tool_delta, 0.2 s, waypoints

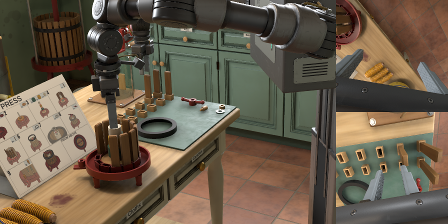R -144 747 2238, 0 100 0, 45 0 89, 34. L -184 585 1389, 0 100 0, 12 0 -99, 110. Base. Camera 916, -2 39 92, 100 6 0

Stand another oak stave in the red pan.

R507531504499500509500 L500501500 B501500499
